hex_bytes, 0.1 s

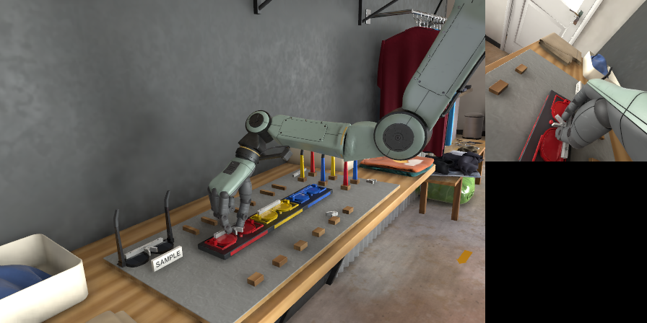R -43 383 823, -2 100 -3, -75 -4 -66, 7, tips 21 38 149, 22 75 150, 8 53 81, -13 50 71. Base. Camera 436, -1 26 97, 100 5 0

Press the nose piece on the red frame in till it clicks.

800800800800800800EBB8008008008008008008008008198007F3833800800800
